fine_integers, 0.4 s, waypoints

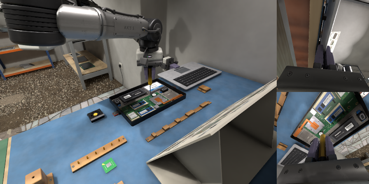R 544 -141 139, 0 0 -100, -98 -22 0, 16. L 639 231 12, 75 -66 0, 0 0 100, 5. Base. Camera 659 -672 406, -26 80 -54, 96 26 -7
54449,-14081,13943,-24472,19659,-58,1608,63899,23089,1218,14686,6665,6658,461,0,0,0

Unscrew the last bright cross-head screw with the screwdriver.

54496,-14067,13021,-28106,13966,-28,0,63921,23104,1244,14667,6638,6688,0,-7,14,-3
